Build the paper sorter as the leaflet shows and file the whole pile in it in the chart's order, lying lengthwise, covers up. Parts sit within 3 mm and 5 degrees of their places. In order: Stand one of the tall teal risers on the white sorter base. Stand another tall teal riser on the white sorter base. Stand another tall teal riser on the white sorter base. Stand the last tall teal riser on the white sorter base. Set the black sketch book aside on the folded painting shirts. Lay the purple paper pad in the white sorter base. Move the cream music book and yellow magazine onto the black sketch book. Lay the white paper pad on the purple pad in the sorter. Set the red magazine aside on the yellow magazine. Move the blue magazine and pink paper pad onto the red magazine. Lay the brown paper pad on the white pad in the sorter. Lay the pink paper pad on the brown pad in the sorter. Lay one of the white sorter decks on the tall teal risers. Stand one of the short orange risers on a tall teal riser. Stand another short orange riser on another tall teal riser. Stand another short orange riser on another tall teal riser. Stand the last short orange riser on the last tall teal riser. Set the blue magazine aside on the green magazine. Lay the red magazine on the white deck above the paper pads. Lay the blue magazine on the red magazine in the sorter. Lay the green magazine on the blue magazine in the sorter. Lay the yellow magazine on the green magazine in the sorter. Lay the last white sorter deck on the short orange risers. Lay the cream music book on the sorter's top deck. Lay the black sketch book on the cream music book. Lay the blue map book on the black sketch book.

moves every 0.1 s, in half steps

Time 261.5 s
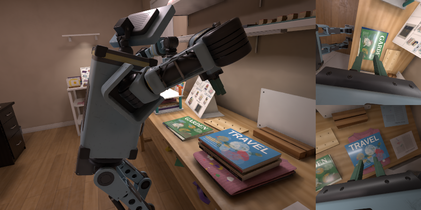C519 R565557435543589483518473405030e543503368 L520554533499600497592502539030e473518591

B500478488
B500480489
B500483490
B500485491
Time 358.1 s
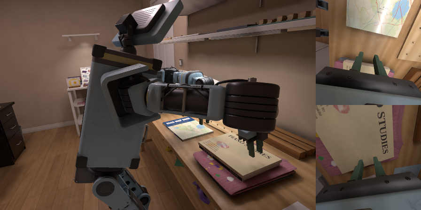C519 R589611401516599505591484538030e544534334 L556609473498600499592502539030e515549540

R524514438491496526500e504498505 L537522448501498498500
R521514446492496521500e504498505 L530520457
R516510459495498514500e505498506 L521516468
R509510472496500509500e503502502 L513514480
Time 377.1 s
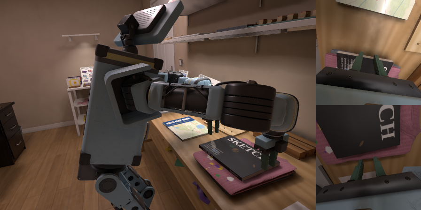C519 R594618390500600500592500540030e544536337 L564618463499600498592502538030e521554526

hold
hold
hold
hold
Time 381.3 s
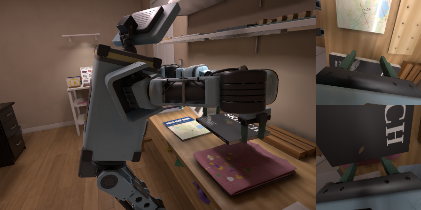C519 R587599410501600496595500531070e545529349 L565600481498600503595501532070e517544537

B501526518
B500529520
B500532521
B501534522
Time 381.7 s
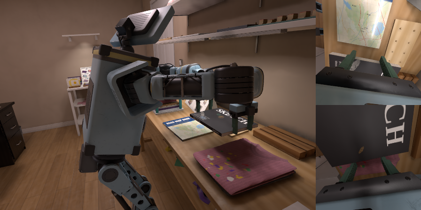C519 R585599431502600496593500537070e547529367 L559600500497600503593501538070e507544553

B501535523
B501536524
B501537525
B501538525
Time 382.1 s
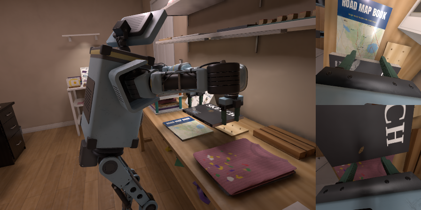C519 R581599456502600496590500543070e548529389 L550600523497600502590501545070e494544572

B501538525
B501538525
B501537525
B501536524
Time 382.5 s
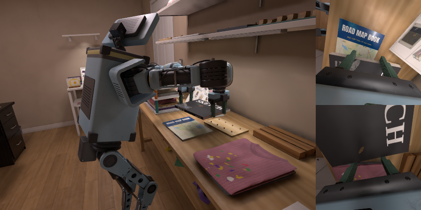C519 R575599482502600496586500550070e547529413 L539600546497600502586501551070e480544591

B500534523
B500532522
B501530520
B501528518
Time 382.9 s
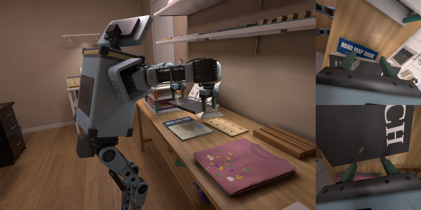C519 R568599504503600496583500556070e544529433 L527600565497600502582501557070e465544606

B501525516
B501521514
B501518512
B500515510
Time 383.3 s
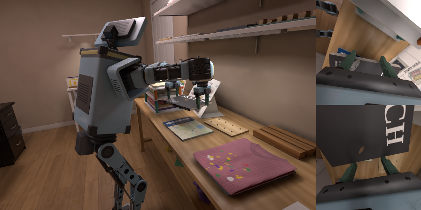C519 R562599518503600496580500560070e542529447 L519600578497600502580501561070e455544616

B500511507
B500507505
hold
R490496513
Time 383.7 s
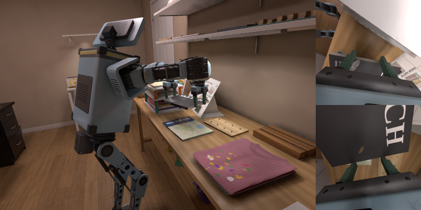C519 R560599523503600496579500561070e541529451 L516600582497600502579501562070e452544619

hold
hold
hold
R482478521505500504500 L504478491495504496500
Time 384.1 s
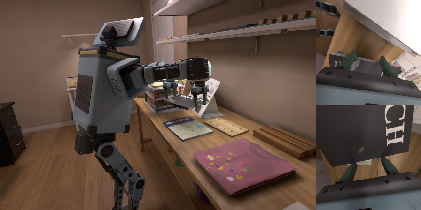C519 R560599523503600496579500561070e541529451 L516600582497600502579501562070e452544619

R474460525505502504500 L506460499495508496500
R467440530506506502500 L504442508495512496500
R459428534505510504500 L502430517495516496500
R454420538505512504500 L503422522495518496500
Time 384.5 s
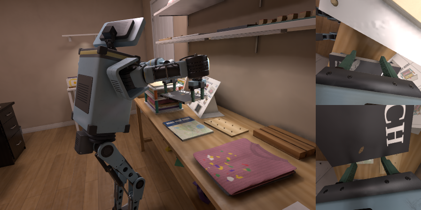C519 R557591525502600496583500556070e541526452 L516592587497600502582501557070e450539622

R449420541506514502500e500462523 L502420527494520498500
R445430553506516502500 L500430540494522498500
R439442567504516501500 L496442552494522498500
R437456580504516501500 L491458561494520498500
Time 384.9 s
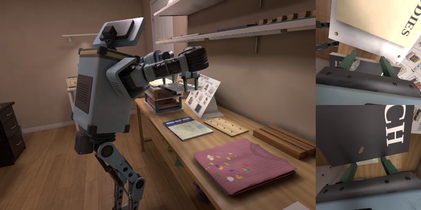C519 R547576532502600495589501545070e542519459 L514577598497600502589501546071e446532627

R438466589507514500500 L489470567494520498500
R441476595507512500500e502468584 L487478570493518500500e469486532
R443482602507510500500e497468593 L480482573494514501500
R446486612e493476602 L472488577
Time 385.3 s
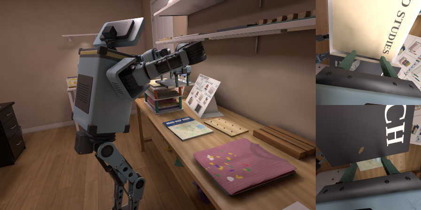C519 R534571551501600494594501533070e542513477 L510571620498600502594501534071e438530636

R449488617e488486609 L465492579
R451490621e480488613 L464494581
R451496621e474494611 L464498581
R450496620e467494608 L466498582
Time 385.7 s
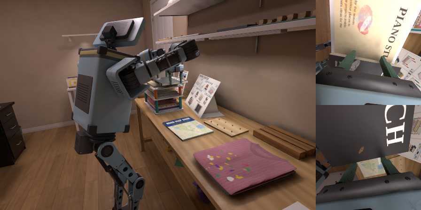C519 R526570570501600494594501533070e539511500 L502571640498600502594501534071e427530644

R450494620 L466496582
R449496621 L466498582494504501500
R450494620 L467496580
R453498612e440508593 L469500572
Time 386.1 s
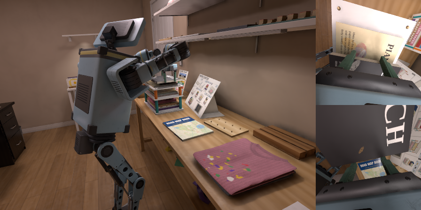C519 R516571595500600494594502533070e529512522 L491572665498600502594501534071e419531649

R457500600e439508581 L474502561
R465498579 L483500540
R474500558 L491502518
R482498537 L501500498
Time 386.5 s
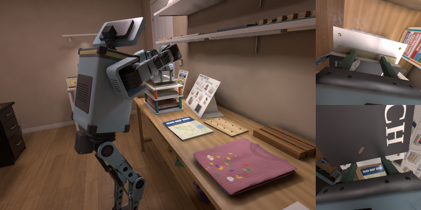C519 R510572610501600494594501533070e519515536 L485573679498600502594501534071e416531650

hold
hold
hold
L510496477493504500500
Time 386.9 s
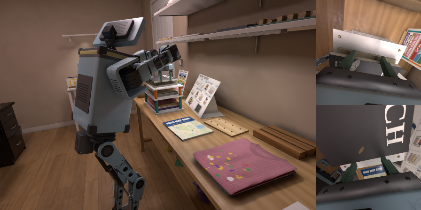C519 R510572610501600494594501533070e519515537 L485573680498600503594501534071e416531650

R492496517 L510498477
R492506514508500499500 L514510475494504498500
R493518510508500496500 L515522474495506496500
R492522511 L513524472
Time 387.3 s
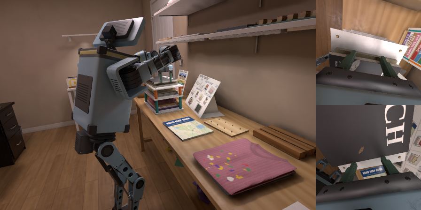C519 R510575610502600495594500533070e519516536 L485576680500600503594499534071e415532651

R492518514508500499500 L510520477
R493510512 L508512483
R497502508 L505502486
L505502486
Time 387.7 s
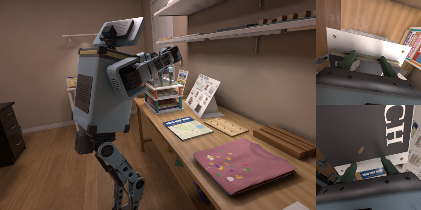C519 R510578610502600497595499533070e521517535 L485579679500600502594499534071e415534651

hold
hold
R499498502 L501500496
R501498496 L496498505
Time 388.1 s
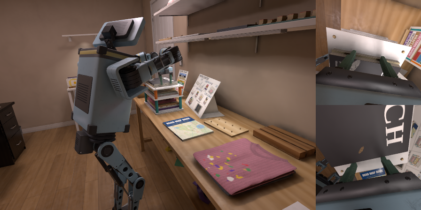C519 R510578610502600498595499533070e521517535 L485579679500600501594499533071e415534651

R504492491 L494492511
R505486486 L495484514
R504474488 L497474510500500500500
R503464490e500474490 L498466503
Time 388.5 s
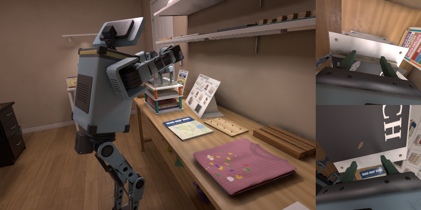C519 R510575607503600498594498533070e523515532 L484576682500600500595500532070e416532650

R506462482 L502462491
R512466467500500500460 L505464476500500500460
R519470452 L512470457e498482499
R523476442 L517478445e501484498
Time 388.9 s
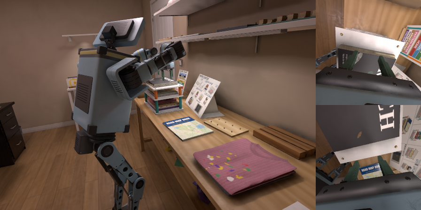C519 R513567601503600499594498533048e526510525 L486568677500600500595500532054e416529650

R520486450 L514486451
R514490465 L510490463
R506500482 L504500481
hold
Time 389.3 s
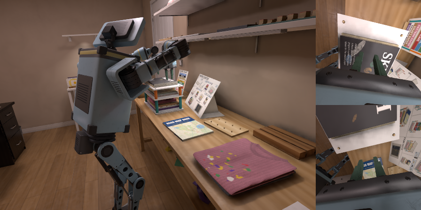C519 R516565592503600499594498533030e531508517 L488566669500600500595500532030e416528650

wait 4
R501500498
hold
hold
hold
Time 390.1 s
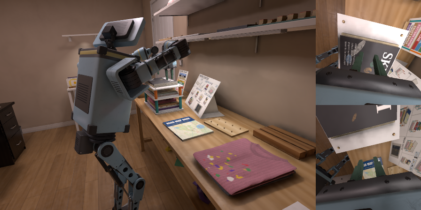C519 R516565592502600499594498533030e531509517 L488566669500600500595500532030e417528650

B499498500
B496494500
B493488500
B489482500
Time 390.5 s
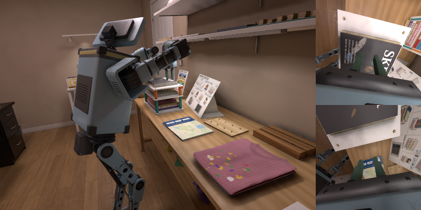C519 R517565589503600498594498533030e531509514 L489566665500600500595500532030e417528647

B485476500
B483471501
B481468501
B479467500
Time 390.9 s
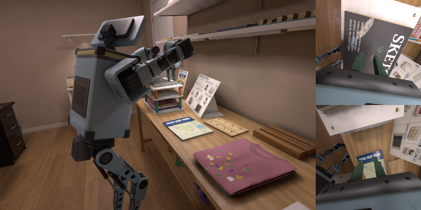C519 R519565573502600498594498533030e534508501 L491566650500600500595500532030e419528633

B479466500
B480466501
R502500501 B480468501
B482471500
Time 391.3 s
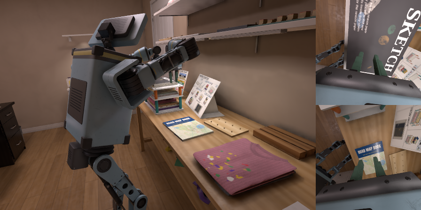C519 R522565556502600499594498533030e536509484 L494566633500600500595500532030e422528616

R499500502 B484475500
B487479500
B491485500
B495491500
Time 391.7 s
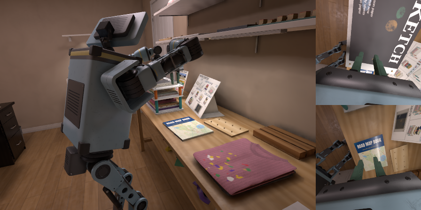C519 R523565547502600499594498533030e538509473 L495566623500600500595500532030e423528605

hold
hold
hold
hold
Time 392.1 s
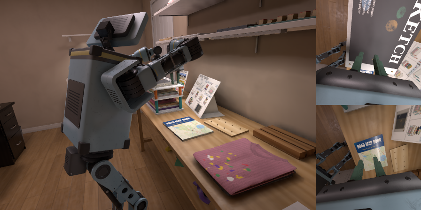C519 R523565547503600498594498533030e538509472 L495566623500600500595500532030e423528604

hold
hold
hold
hold
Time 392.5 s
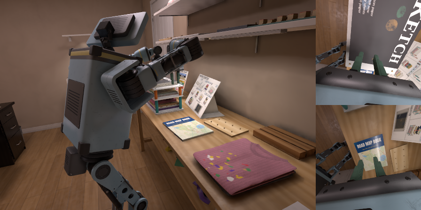C519 R524565547503600499594498533030e538509472 L495566623500600500595500532030e423528604

R508502483 L506502482
R516506462 L513506462
R527510440 L525510441
R534514425500498500500 L532514424500498500500
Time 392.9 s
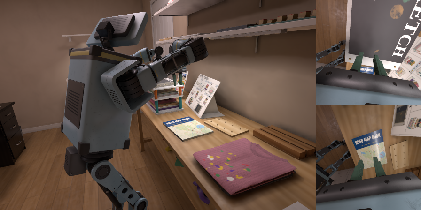C519 R528567537503600499594498533030e542509464 L499568613500600500595500533030e425529603

R538522416e533508417 L534522415
R539534412499498502500e529512412 L533532412500498500500
R539546414499498502500 L534548415
R537558420499496502500 L533558420500498500500
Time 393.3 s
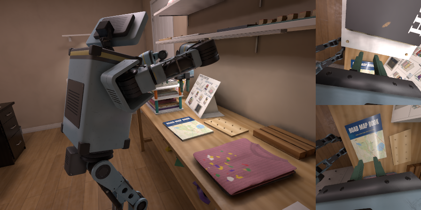C519 R535573521502600499594498535030e549513445 L506574597500600500594500534030e431533600

R535568426 L530568427499496502500e530530483
R533570432 L529570432e530530480
R531576436500498500500 L527576435498498499500e528536479
R529580439500496500500 L526578439
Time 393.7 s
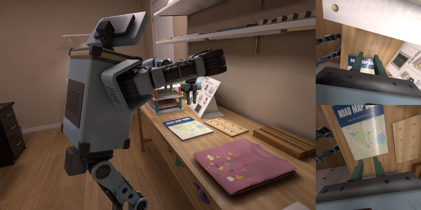C519 R543591504502600499593499537030e552522430 L513592580499600500593501536030e438540596

R525586444e503538452 L522586444500498500500
R524588451499498502500e502536461 L521588448500496500500
R523590452e500538467 L519590454
R522590454500498500500 L518588456500498500500
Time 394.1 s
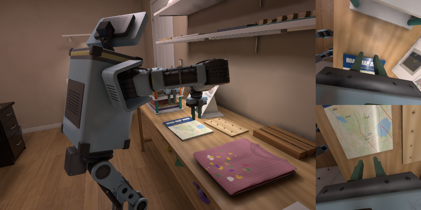C519 R549611492501600498592500539030e552530421 L517612569499600500592501538030e444550590

R520582457 L517582458
R516574462 L513572462
R512554474 L510552473
R508536483 L508536483
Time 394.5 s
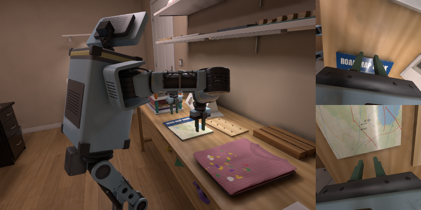C519 R552625485501600498592500539030e552538416 L520626561498600500592502539030e448559583

R504516491 L503518492
hold
R500500500
L500500500
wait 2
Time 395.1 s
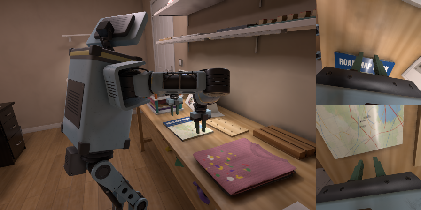C519 R552627484501600498592500539030e552539415 L520627561498600500592501539030e449560582

R499500502
hold
R499498502
hold
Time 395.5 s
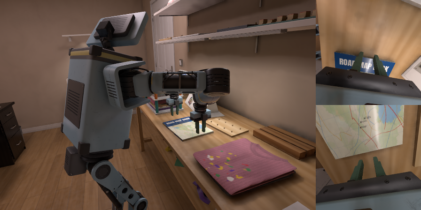C519 R552627485501600498592500539030e552539415 L520627561498600500592501539030e449560582

hold
hold
R501520498498498499540 L500520497500498500540
R501538496e503510512 L498538496
R500544497 L499544494
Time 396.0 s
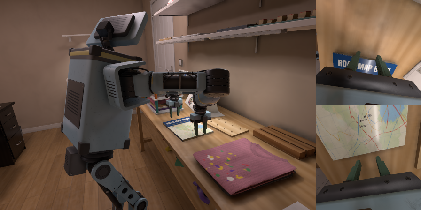C519 R552631484501600498592500540051e552540417 L520632560498600500592502539053e449562581

R500534503 L502536497498500499500
R498520506 L502522494
R497506508 L502508494e505496494
R493500512 L507500488
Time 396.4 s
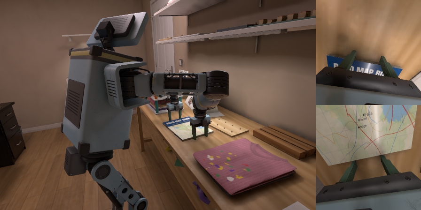C519 R551635485501600498592500540070e552542419 L520637559498600499592502539070e450564579

R492500517 L509498482
R492502517 L506502482
R492500521 L507502478
hold
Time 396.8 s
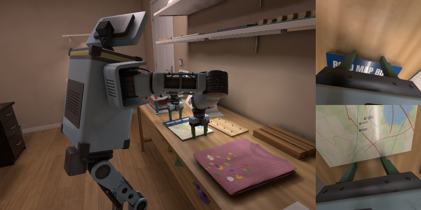C519 R551635486502600496592500540070e553542422 L521636558498600502591501541070e451564577

R490500523 L508502476
hold
hold
R490484523508498503500 L508484476
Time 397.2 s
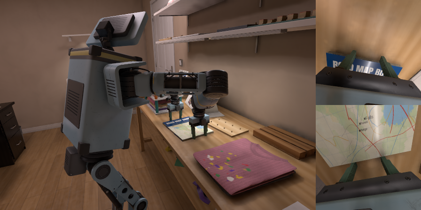C519 R551635486502600495592500540070e553542422 L521636558498600502591501541070e451564577

R488462526 L508464476
R489432532 L510434480
R485414534e500462500 L505416484
R481404546508500503500e501456508 L502404497492504497500
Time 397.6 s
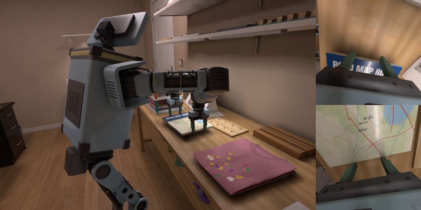C519 R550624488502600495592500539070e553537421 L521625560497600503592502540070e451558581

R475400559e502458521 L502402511
R473400572508500503500e501458536 L499404524492506497500
R470404580509500502500e500458550 L496408532
R469408584509500502500 L494412535492506497500
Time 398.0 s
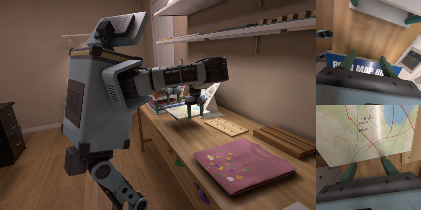C519 R547607496502600494593501537070e553528427 L519608569497600503592502538070e447548587

R465412589508500503500 L490418540
R463414592509500502500 L488418543492506497500e478456523
R459420594509500502500 L486422545e476456522
R456422595509502502500 L484424545491506498500
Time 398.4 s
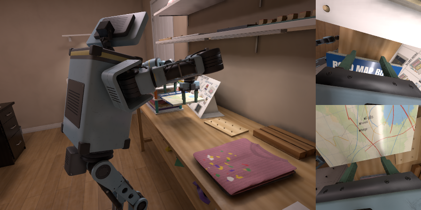C519 R541588513502600493593501535070e551520441 L514589586497600503593501537070e440539594

R454426598 L481430548491506498500
R453428600512502501500e474466578 L479432552491506498500
R450434603e467464580 L477438553491506498500
R448442606510502500500e461472588 L477444558
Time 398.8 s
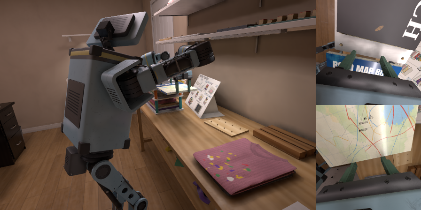C519 R533574530501600493594501533070e546513458 L508575603497600503594501534070e434532598

R447450610e456482592 L476452562493506500500
R449466614e450490593 L478468566493506500500
R449480617512502501500e443498595 L479482567491506498500
R453494612e442508587 L481496561
